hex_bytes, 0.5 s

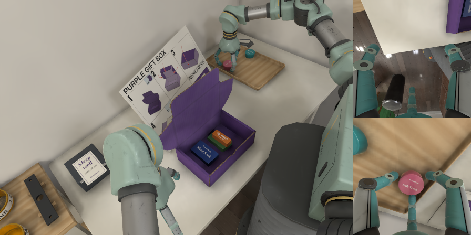R 151 772 955, 0 100 0, -73 0 -68, 66, tips 0 -41 147, 36 20 146, -35 21 146. L -111 561 209, 0 100 0, 45 0 89, 142, tips 0 82 147, 71 -41 147, -71 -41 147. Base. Camera 798, -10 76 64, 99 13 0

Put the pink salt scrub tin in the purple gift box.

8017FB808800800800AFF80089E8007797B17FF8817AF800800800800800800800000800800800800800800800800800800800800
